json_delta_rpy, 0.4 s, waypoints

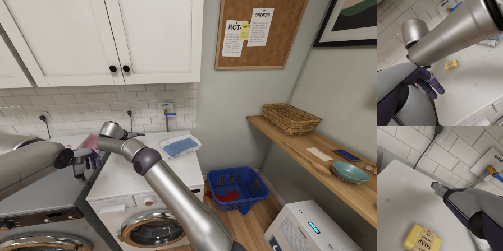R 744 -247 83, 2 -2 -100, 59 -81 3, 38, tips 73 105 87, 33 154 112, 5 166 115, -22 159 108. L 526 -27 213, 0 0 -100, -82 58 0, 61, tips 17 -13 137, 26 -89 138, 5 -90 138, -15 -90 134. Camera 34 -64 619, 61 -61 -51, -70 -71 0

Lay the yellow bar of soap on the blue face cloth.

{"right": {"position": {"x": -0.1, "y": 0.2, "z": 0.0}, "grip": 1.00, "thumb": {"thumb_x": -52.1, "thumb_y": -115.9, "thumb_z": 49.2}, "index": {"index_x": -4.6, "index_y": -39.3, "index_z": 26.0}, "middle": {"middle_x": 0.0, "middle_y": -48.5, "middle_z": 22.6}, "ring": {"ring_x": 3.8, "ring_y": -37.5, "ring_z": 24.6}}, "left": {"position": {"x": -0.1, "y": 0.0, "z": 0.3}, "grip": 0.58, "thumb": {"thumb_x": 0.1, "thumb_y": -0.1, "thumb_z": 0.0}, "index": {"index_x": 0.3, "index_y": 0.1, "index_z": 0.0}, "middle": {"middle_x": 0.0, "middle_y": -0.7, "middle_z": -0.4}, "ring": {"ring_x": 0.4, "ring_y": 0.2, "ring_z": 0.1}}}
